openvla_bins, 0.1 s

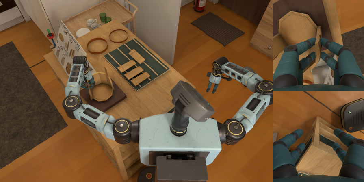R 490 -30 1486, 4 56 83, -36 78 -51, 64, tips 19 -40 131, 19 40 131, -19 40 131, -19 -40 131. L -311 -37 1467, 3 57 82, -96 25 -14, 4, tips 18 9 130, 19 -11 131, -19 -10 131, -19 10 130. Base. Camera 1328, -5 -57 -82

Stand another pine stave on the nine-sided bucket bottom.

128 128 128 128 128 128 148 128 128 128 128 128 128 128 128 128 128 128 128 128 128 128 128 128 128 0 128 128 128 128 128 128 128 128 128 128 128 128 128 128 128
